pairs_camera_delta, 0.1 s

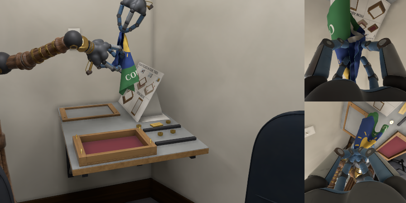R -142 -368 1538, -45 80 40, -1 44 -90, 1, tips 0 -11 179, 10 -2 178, 0 10 180, -11 2 179. L -187 -209 1564, 57 22 79, -75 54 39, 59, tips 0 39 179, 40 0 179, 0 -39 178, -40 0 179. Base. Camera 587, 1 -96 -29

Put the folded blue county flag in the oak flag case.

R: position x=+0 y=+0 z=+0 grip=-1 thumb thumb_x=+0 thumb_y=+23 thumb_z=-14 index index_x=-30 index_y=+2 index_z=-22 middle middle_x=+0 middle_y=-33 middle_z=-25 ring ring_x=+33 ring_y=-2 ring_z=-24 | L: position x=+0 y=+1 z=+1 rotation rx=+0.8 ry=-4.1 rz=-1.9 grip=+1 thumb thumb_x=+0 thumb_y=+0 thumb_z=+0 index index_x=+0 index_y=+0 index_z=+0 middle middle_x=+0 middle_y=+0 middle_z=+0 ring ring_x=+0 ring_y=+0 ring_z=+0 | base forward=+0 left=+0 turn_left=+0.0
